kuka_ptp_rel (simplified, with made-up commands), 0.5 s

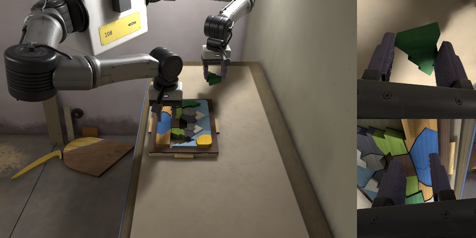R joints 95 46 -105 120 -93 79 -52, 443 -183 98, 0 0 -100, -81 -58 0, 32. L joints 87 35 -94 118 85 -86 32, 435 107 105, 0 0 -100, -78 -63 0, 52. Torso joints 422. Base. Camera 915 -758 653, -47 64 -61, 80 60 0

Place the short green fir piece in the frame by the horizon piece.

R: PTP_REL {A1 -0.35, A2 17.58, A3 -1.05, A4 1.48, A5 -1.90, A6 0.21, A7 -15.78}
L: PTP_REL {A1 0.75, A2 -20.04, A3 -0.01, A4 -16.91, A5 1.76, A6 0.26, A7 -45.96}
L: GRIP(46.1)
